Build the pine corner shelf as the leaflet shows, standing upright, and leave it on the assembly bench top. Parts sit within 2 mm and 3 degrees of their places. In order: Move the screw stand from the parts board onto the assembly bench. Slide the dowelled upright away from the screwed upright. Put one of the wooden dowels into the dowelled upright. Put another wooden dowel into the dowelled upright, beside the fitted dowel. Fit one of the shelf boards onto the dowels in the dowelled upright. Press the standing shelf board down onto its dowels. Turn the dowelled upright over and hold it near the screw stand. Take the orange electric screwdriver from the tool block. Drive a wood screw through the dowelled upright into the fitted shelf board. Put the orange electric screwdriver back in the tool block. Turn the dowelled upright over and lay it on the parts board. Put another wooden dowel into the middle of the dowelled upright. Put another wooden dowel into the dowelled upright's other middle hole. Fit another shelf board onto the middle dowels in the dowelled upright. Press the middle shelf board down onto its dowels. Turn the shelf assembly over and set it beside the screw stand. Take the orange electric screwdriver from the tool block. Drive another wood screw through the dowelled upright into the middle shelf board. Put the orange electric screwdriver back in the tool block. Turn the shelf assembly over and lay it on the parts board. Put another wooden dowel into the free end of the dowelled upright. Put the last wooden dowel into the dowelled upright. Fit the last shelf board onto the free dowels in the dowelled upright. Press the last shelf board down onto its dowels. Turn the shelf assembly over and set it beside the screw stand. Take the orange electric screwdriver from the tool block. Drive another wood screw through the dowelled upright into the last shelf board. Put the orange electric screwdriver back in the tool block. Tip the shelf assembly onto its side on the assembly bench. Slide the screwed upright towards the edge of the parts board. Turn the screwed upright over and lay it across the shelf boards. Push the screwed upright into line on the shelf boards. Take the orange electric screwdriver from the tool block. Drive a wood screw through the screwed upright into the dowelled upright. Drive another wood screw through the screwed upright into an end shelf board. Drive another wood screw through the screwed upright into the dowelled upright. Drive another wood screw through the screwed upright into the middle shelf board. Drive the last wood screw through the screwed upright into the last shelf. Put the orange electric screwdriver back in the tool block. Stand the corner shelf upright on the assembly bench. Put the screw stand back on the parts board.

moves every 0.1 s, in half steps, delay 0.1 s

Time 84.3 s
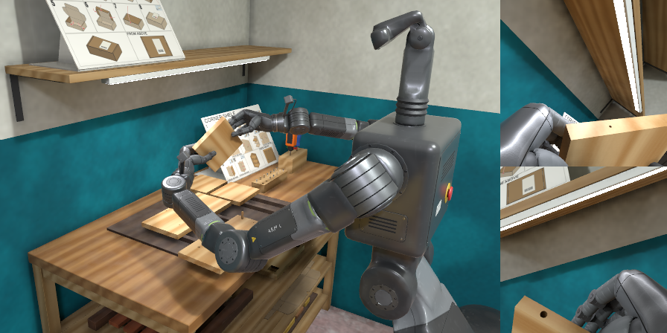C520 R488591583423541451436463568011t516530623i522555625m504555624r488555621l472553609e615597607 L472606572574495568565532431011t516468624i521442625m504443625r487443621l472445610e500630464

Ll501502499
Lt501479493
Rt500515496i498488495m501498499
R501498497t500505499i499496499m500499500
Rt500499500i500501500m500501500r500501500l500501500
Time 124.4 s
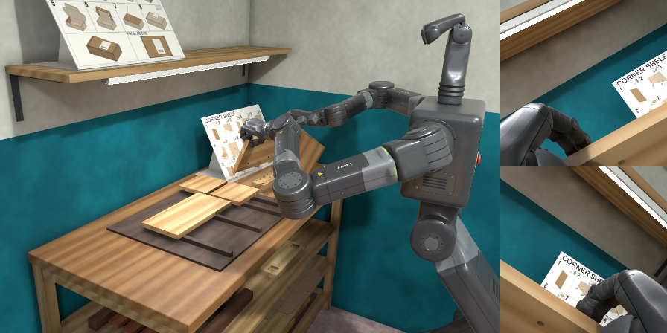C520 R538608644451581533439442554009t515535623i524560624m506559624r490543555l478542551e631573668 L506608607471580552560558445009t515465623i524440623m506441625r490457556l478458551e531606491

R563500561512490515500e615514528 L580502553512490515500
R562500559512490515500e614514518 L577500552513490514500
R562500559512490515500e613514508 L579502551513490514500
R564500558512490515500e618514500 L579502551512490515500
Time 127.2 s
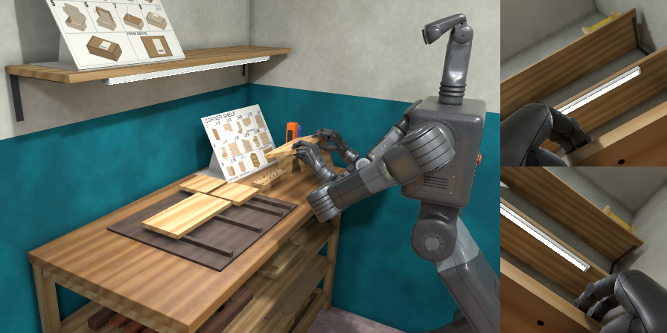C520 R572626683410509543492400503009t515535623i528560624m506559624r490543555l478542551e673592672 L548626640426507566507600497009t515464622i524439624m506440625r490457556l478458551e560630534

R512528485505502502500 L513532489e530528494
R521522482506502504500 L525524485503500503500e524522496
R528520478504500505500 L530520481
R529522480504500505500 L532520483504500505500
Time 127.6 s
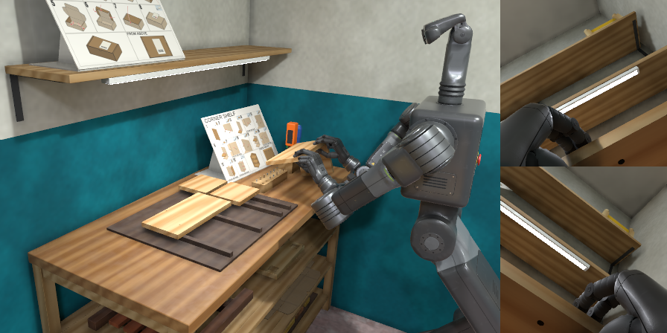C520 R575632680410506544494400501009t515535623i528560624m506559625r490543555l478542551e669596671 L551633638426504567505600499009t515464622i524439624m506440625r490457556l478458551e564634533

R527526480504500505500 L530522483504500505500e530524494
R526528483504500505500 L528522484503500503500e533526493
R524530483503500503500 L525522485503500503500
R521530487503500501500e504526492 L521520488m499527483
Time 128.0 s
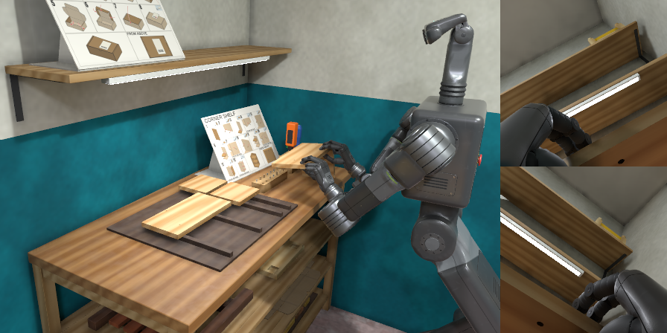C520 R581636677410500544499400498009t515535623i528559623m506559624r490543555l478542551e669599670 L557638634426500567501600501009t515465622i524440624m506441624r490457556l478458551e569639531

R514524491502500499500e508522493 L514514493503500501500
Rt508547469i492480490m498473483
hold
hold
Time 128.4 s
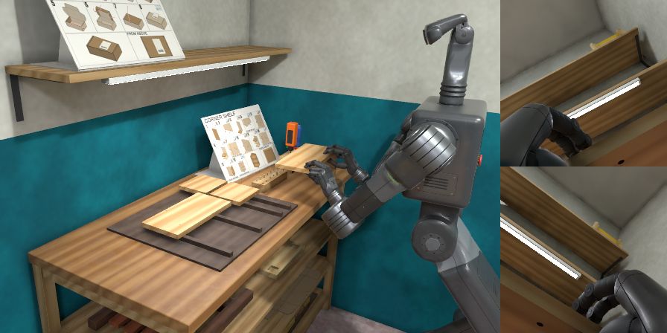C520 R584639675410498543501400497009t515534623i527558623m506559624r490543555l478542551e670603669 L560641633426497567499600503009t515465623i524441624m505442624r490457556l478458551e572641531

R497498499500500500500 L498496501
hold
hold
Rt509548467m497474484 Lt510451465i497514494m499526485
hold
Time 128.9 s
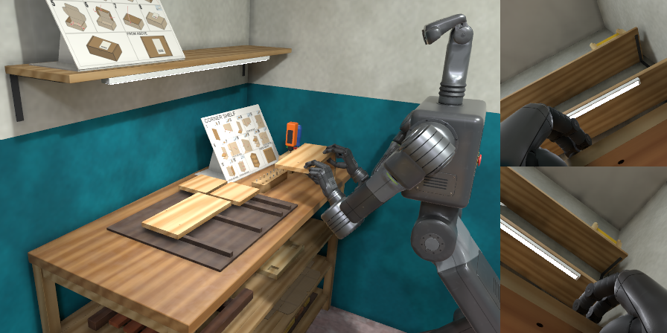C520 R584639675410497543502400497009t515534623i527558623m507558624r490543555l478542551e670603669 L560641633426498567499600503009t515465623i524441624m506442624r490457556l478458551e572641531

R499496498500500500500
hold
hold
hold
R499500498t508547471i493480490m497477486 Lt510452466i498515494m499524487
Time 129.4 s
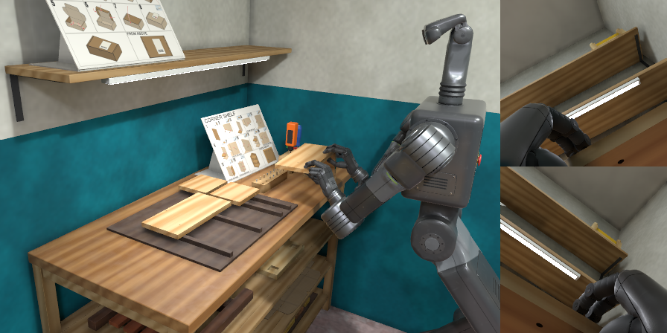C520 R584638675410497543502400497009t515534623i527558623m507558624r490543555l478542551e670603669 L560641633426498567499600502009t515465623i523440624m506442624r490457556l478458551e572641531

R499504498499500498500t503523491i496492497m499489495 Lt508457472i499511496m499521489
R497508497501502496500t500499500i501500500m500499500 Lt507461478i499508498m499518492
R497508499t500498500i506500500m500501500 Lt507465481i500505498m500516493
R497506499499500496500t500498500i503501500 Lt506467483i499504499
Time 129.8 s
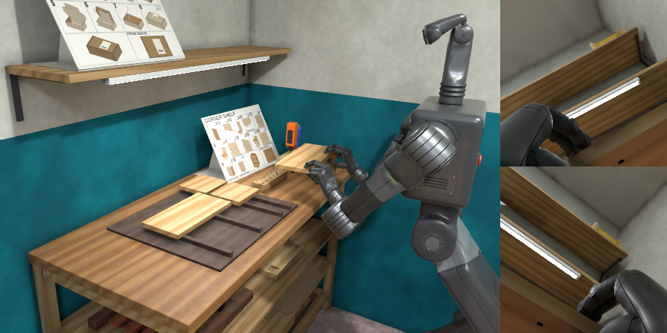C520 R584639675410498544501400497011t516534623i524560623m508560624r490543555l478542551e670603669 L560641633426498567499600502010t515465623i523440624m505441624r490457556l478458551e572641531

R497504499t500498500i502500499m500500499 Lt506469485i500503499m501516492
R497500499t500496500i501502500m500502500 L499498498499500498500t504471486m497518491
Rt500489501i501511501m500510500r500498504l501498503 L499498498t504472487
Rt500485501i498519501m499517500l501497505 Lt504473487i499503499m499516492
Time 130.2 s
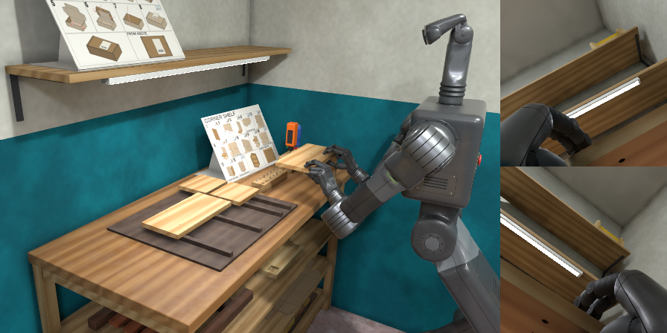C520 R584640675410499544499400497016t515531623i528563623m508563624r490543555l478542551e670603669 L560641633426498567499600502011t516465623i524439624m507440625r490457556l478458551e572641531

Rt500482501i497523501m499520500r500498507l501497505 Lt505473488m500515493
Rt500485501m499515501l500499505 Li500502499
Rt500490500i498507500r500500502
Ri498499501r500500502l500500503 Lt504474488
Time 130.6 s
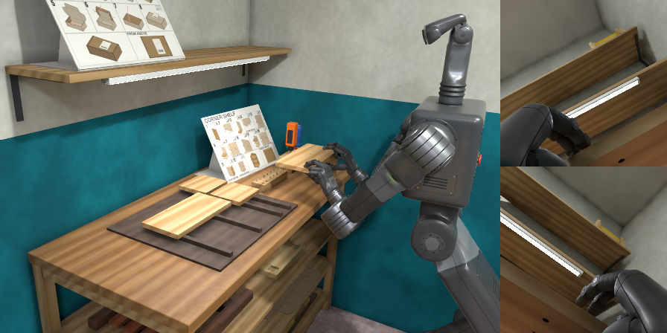C520 R584640675410500544499400497056t515513624i525586625m507583625r490541562l479539556e670603669 L560641634426498567500600502011t516465623i523439624m506440625r490457556l478458551e571641531

Rr500499503
Ri499498500
Rr500500502
Rr500500501
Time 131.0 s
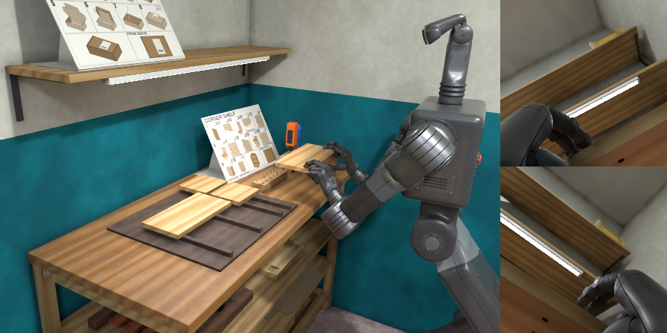C520 R584640675410500544499400497062t515508624i524585625m506586625r490540565l478539559e670603669 L560641634426498567500600502011t515465623i524439624m505440625r490457556l478458551e571641531

R501498497
R503498497
R520496489
R542496479501500502500 L499496498
R564492470498500501500e549490496 L499494498502500499500
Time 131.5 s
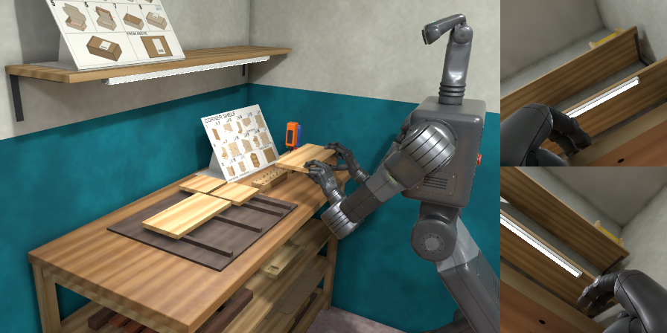C520 R586640674410499544499400497062t515508624i523585625m506586625r490540566l478539559e671603669 L560641634426498567500600502011t515465623i524439624m505440625r490457556l478458551e571641531

R575484466494502496500
R554472477488504485500
R515460495483508476500 L501496497503500501500
R484456510480508471500
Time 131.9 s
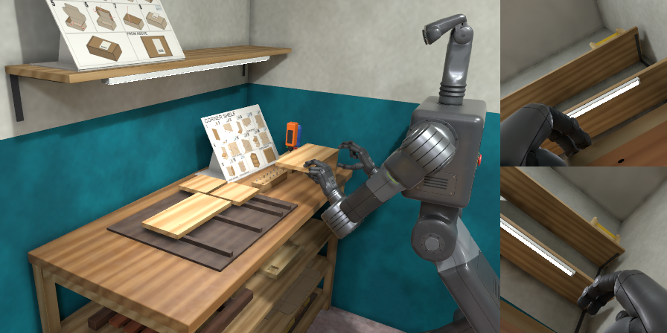C520 R599637669412509546492400504062t515508624i523585625m506586625r490540566l478539559e682598669 L560640634426498567499600502011t515465623i524439624m505440625r490457556l478458551e571640531

R475456515477510470500 L499496496
R474456515477510470500
R474454515478510472500 L499494498
R474456515477508470500
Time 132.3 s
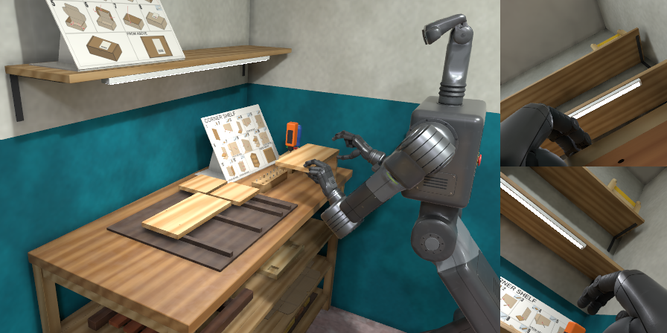C520 R594629673420535549472406521062t515508624i523585625m506586625r490540566l478539559e693586667 L560640633426497567498600503011t515465623i524439624m505440625r490457556l478458551e571640531

R474458515479508469500 L499496498503500501500
R474456517479510469500
R472456518477510470500 L499496498
R472456518477510470500
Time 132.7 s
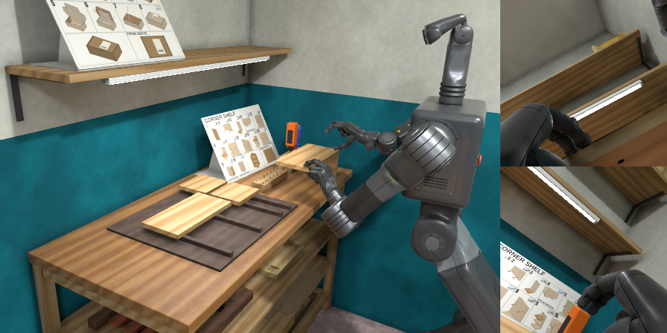C520 R589621677434559546455419538062t515508624i523585625m506586625r490540566l478539559e700579665 L560640634426495567497600504011t515465623i524439624m505440625r490457556l478458551e571640531

R472458516477510470500 L499496498500500500500
R470458517477510470500
R470458519477510470500 L499496498502500499500e508504499
R470462523476510468500 L499496498t504475489i499502500e512508498
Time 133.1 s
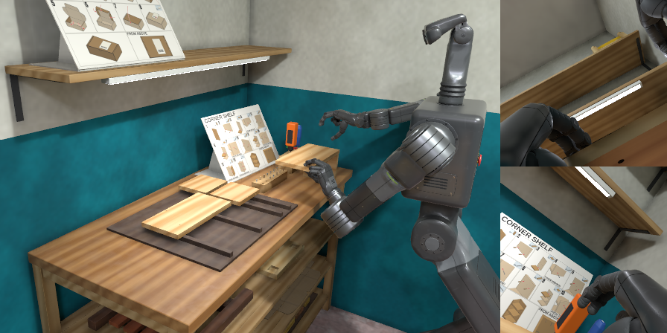C520 R584613680451578538442438553062t515508624i523585625m506586625r490540566l478539559e698577665 L560639634426495567497600503011t515465623i524439624m505440625r490457556l478458551e571640531

R467464526476508468500 L499496498502500499500e511508496
R460472539478502467500 Le508504497
R454478556478498467500 L499496496503500501500
R445488574480492471500
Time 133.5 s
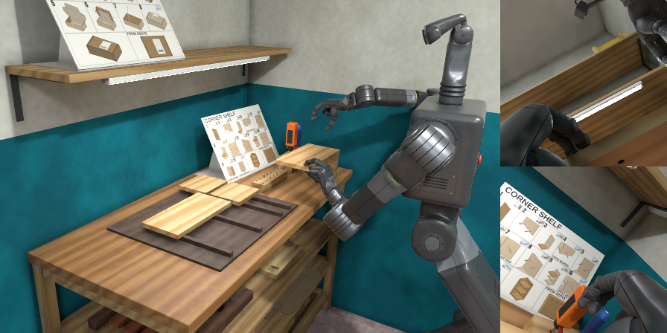C520 R577607688472593526433462564062t515508624i523585625m506586625r490540566l478539559e687578670 L560639634426495567496600504011t515465623i523439624m505440625r490457556l478458551e573642530

R441500586483484476500e423492516
R441510594485482480500e422490512 L499496498
R443512593488482483500 L501496497
R446512590488482483500 L501496497
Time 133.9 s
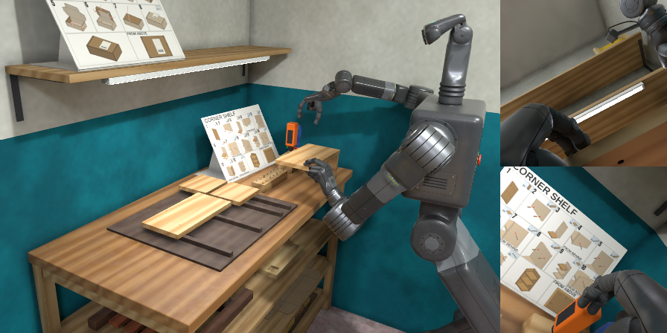C520 R565608706487599511422483560062t515508624i523585625m506586625r490540566l478539559e670576674 L560639634426494567496600505011t515465623i523438624m505440625r490457556l478458551e573642530

R452508582490484484500 L501494497503500501500
R459510571492486488500
R467510558494488489500
R476506542497492491500 L501494497
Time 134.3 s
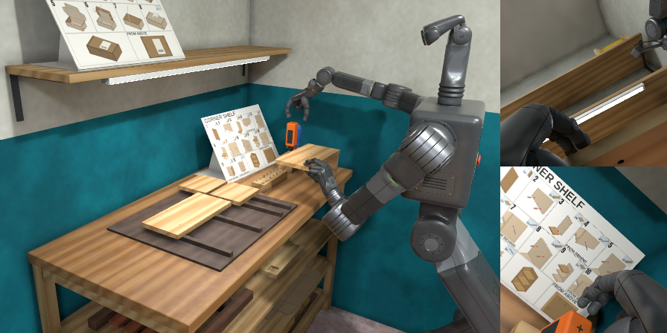C520 R555610722497600501414496551062t515508624i523585625m506586625r490540566l478539559e648575673 L560639634426493567495600505011t515465623i523438624m505440625r490457556l478458551e573642531

R489502518
hold
hold
hold
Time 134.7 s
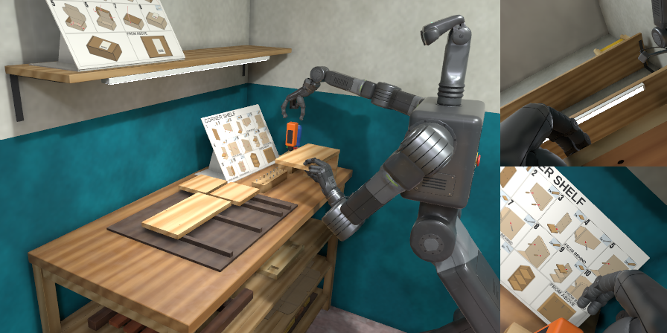C520 R553611726500600500413500548062t515508624i523585625m506586625r490540566l478539559e637574670 L560638634426493567495600505011t515465623i523438624m505440625r490457556l478458551e573642531

hold
hold
R500498494 L498496494
R500498494
hold
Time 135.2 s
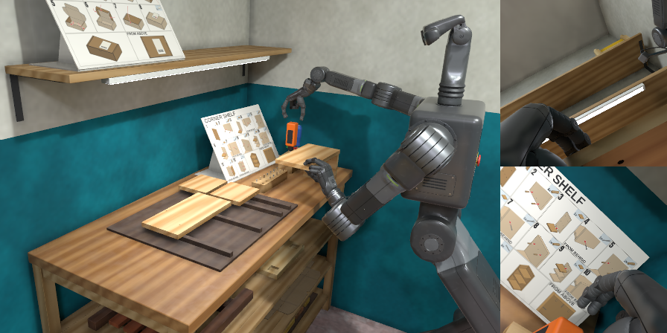C520 R553611726500600500413500549062t515508624i523585625m506586625r490540566l478539559e637574670 L559638634426493567495600505011t515465623i523438624m505440625r490457556l478458551e573642530

hold
L501498496503500501500
L501498496504500505500
hold
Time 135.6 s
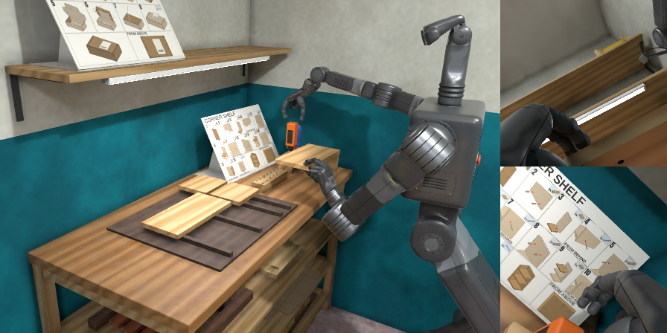C520 R553611726500600500413500549062t515508624i523585625m506586625r490540566l478539559e637574670 L559639633426492567494600506011t515465623i523438624m505440626r490457556l478458551e572642530

hold
Li500503499m500517492
Rt500498501i500504501m500501500r500500501 L501496497
Rt500492501i499510501m499506500r500498512l501499504
Rt500485500i498513501m499513501r498508537l501501526
Rt500483498i498516498m498518500r497539553l497524546
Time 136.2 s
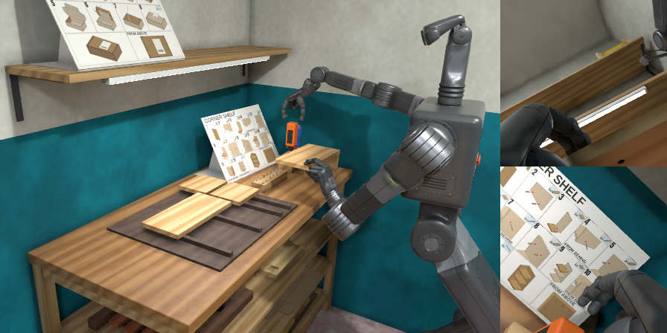C520 R553611726500600500413500549068t515505625i523590626m506587625r490539569l479539560e637574670 L559638633426490567492599507011t515465623i523438624m506439626r490457556l478458551e573642531

Rm498515500r495565542l492558540
Rm499508499r498552520l492562517
Rr501533501l497540498
Rt500499500r502513498l500517494
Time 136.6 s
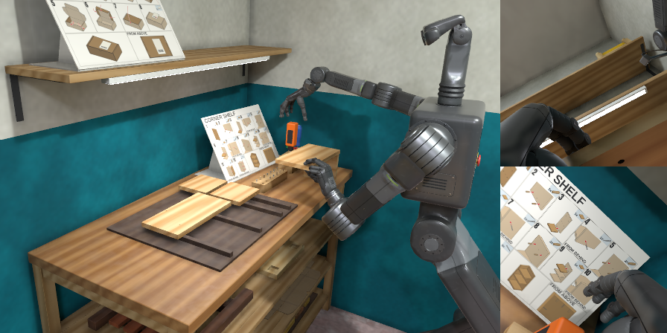C520 R553611726500600500413500549096t515489623i521605624m504606626r486594624l472587609e637574670 L559638633426490567492600507011t515465623i524438624m506439626r490457556l478458551e573642531

Rt500499500
R501510496500498500500t500510501i500491501m500495500r500496499l500495503
R499532496500494500500t500512501m500489500r500489499
R499554496t500509501i500492501m500488500r500489500l500492504
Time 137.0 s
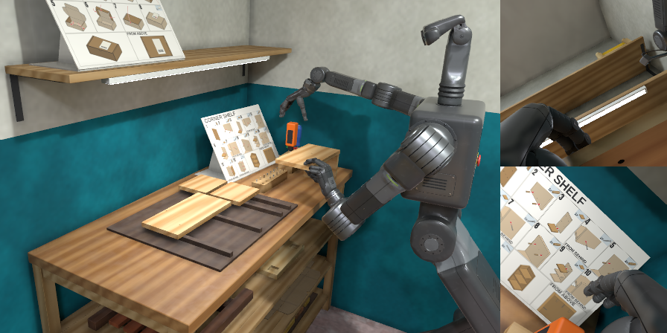C520 R553612726500600500412500548096t515490624i521603625m504605625r488605622l472602603e637575670 L559638633426490567492600507011t515465623i524438624m506439626r490457556l478458551e573642531

R499562496t500505500i500494500m500495500r500496500
R501564497500498500500t500504500i500495500m500495500r500496500l500497501
R501564497t500505500i500498500m500499500
R501560496t500515501i499494501m500496500r500497500
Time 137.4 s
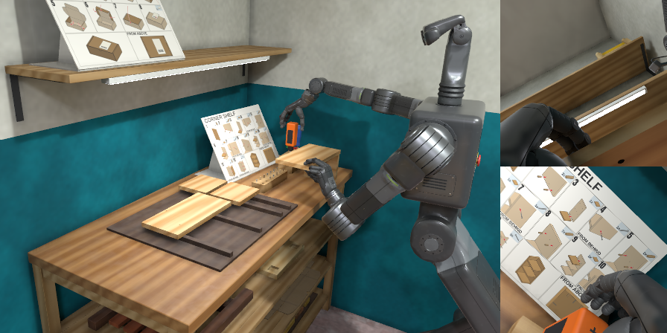C520 R552624726500600500411500546078t515501624i521593625m504595625r488595622l472594607e637581670 L559638633426490567492600507011t515465623i524438624m506439626r490457556l478458551e573642531

R501550496t500502500i500498500m500499500e497518497
R501532497t500497500i500499500m500499500l501499501 Lt504476490m499518491
Ri500502500
Rl501500500
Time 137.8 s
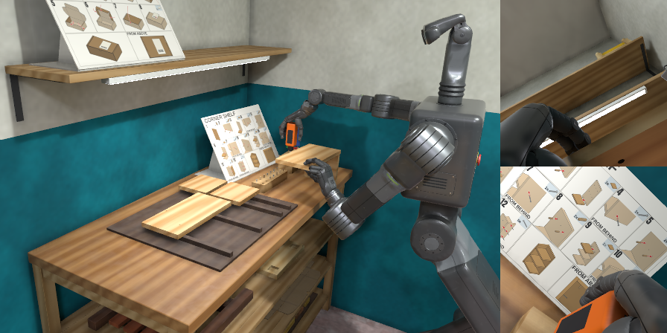C520 R552635726500600500411500545069t515506625i521590626m504592625r488592622l472593608e637585670 L559638633426490567492599507011t515465623i524438624m507440626r490457556l478458551e573641531

Ri500501500l500501500
R501498497
hold
hold
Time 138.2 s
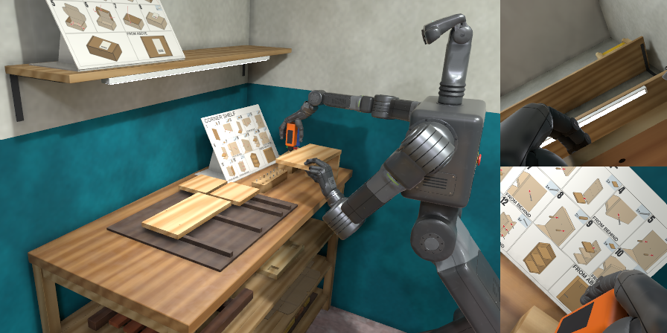C520 R552636726500600500411500545074t515502625i521591626m504592625r488592622l473593608e637585670 L559638633426490567493600507011t516465623i524438624m509440626r490457556l478458551e573641531

Rt500503500i500497500m500496500r500496500l500492501
Rt500504500i500496500m500495500r500495500
Ri500496500m500495500l500492501
Rt500504500i500496500m500495500r500495500l500494500
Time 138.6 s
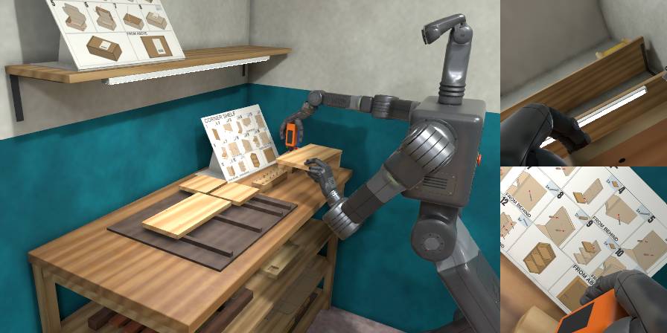C520 R552636726500600500411500545069t515504625i521589626m504589625r488589622l473586609e637585670 L559638633426490567493600507011t516465623i524439624m509440626r490457556l478458551e573641531

Rt500504500i500496500m500495500r500495500l500494500 Lm496519490
Ri500496500m500495500r500495500l500495500
Rt500504500i500495500m500495500r500495500l500494500
Rt500504500i500495500m500495500r500495500l500494500 Lm505516492
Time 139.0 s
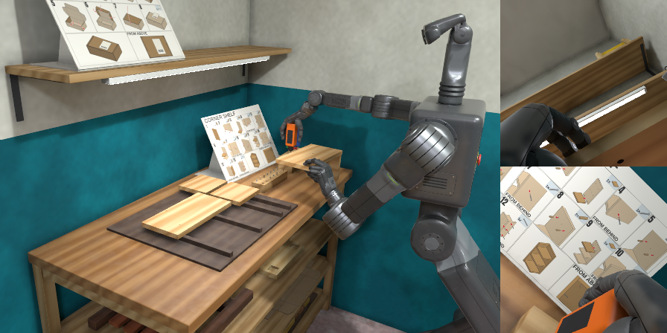C520 R552636726500600500411500545060t515509625i521584626m504583625r488583622l473579609e637585670 L560638633426490567493600506011t514465623i523439624m500440625r490457556l478458551e573641531

Rt500504500i500495500m500495500r500495500l500495500
Rt500499500i500495500m500495500r500495500l500495500
Ri500495500m500495500r500495500l500495500 Lm500518491
Ri500495500m500495500r500495500l500495500
